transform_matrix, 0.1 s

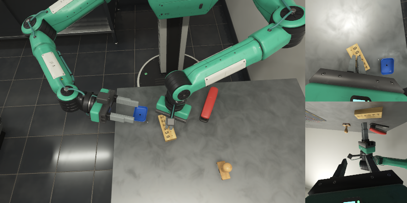R 624 -260 185, 29 95 -13, -93 24 -29, 60. L 635 -138 54, 21 -14 -97, -49 -87 2, 5. Camera 926 -199 784, -48 1 -88, 11 99 -5
right matrix: 0.239 -0.927 0.287 0.624 -0.203 0.241 0.949 -0.260 -0.949 -0.286 -0.131 0.185; gripper: 0.060
left matrix: 0.845 -0.492 0.210 0.635 -0.473 -0.870 -0.137 -0.138 0.251 0.017 -0.968 0.054; gripper: 0.005

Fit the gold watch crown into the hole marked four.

right matrix: 0.241 -0.927 0.287 0.624 -0.204 0.241 0.949 -0.260 -0.949 -0.287 -0.131 0.185
left matrix: 0.845 -0.492 0.210 0.636 -0.473 -0.870 -0.138 -0.139 0.251 0.017 -0.968 0.049; gripper: 0.004
